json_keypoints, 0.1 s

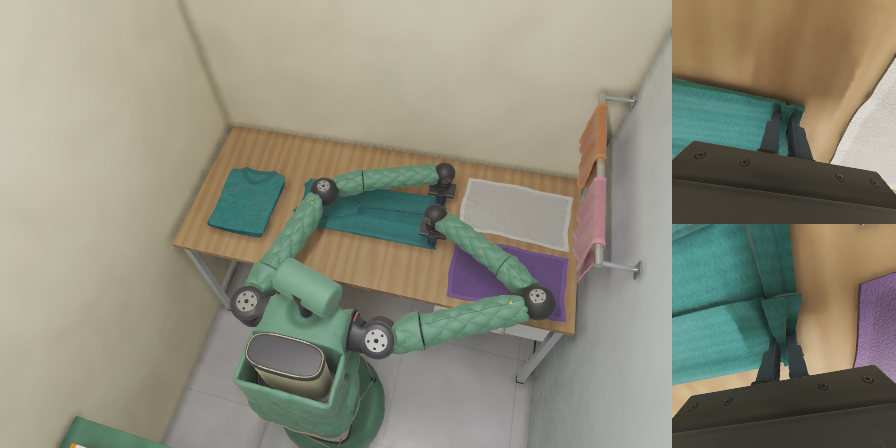R 599 -351 837, 0 0 -100, -1 -100 0, 12. L 809 -352 837, 0 -1 -100, 0 -100 1, 12. Base. Camera -493 -424 2698, 49 23 -84, 27 -96 -10
{"right": {"points": [598.9, -351.3, 956.7, 599.4, -335.2, 836.8, 599.1, -366.8, 836.7]}, "left": {"points": [809.3, -351.8, 956.6, 809.1, -368.3, 836.7, 809.3, -336.5, 836.5]}, "base": [0.0, 0.0, 0.000]}

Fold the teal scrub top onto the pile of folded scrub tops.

{"right": {"points": [598.7, -347.6, 953.9, 599.1, -333.9, 833.9, 598.8, -361.4, 834.0]}, "left": {"points": [809.9, -348.4, 954.7, 809.7, -362.0, 834.7, 809.8, -335.2, 834.7]}, "base": [0.2, -0.1, 0.000]}
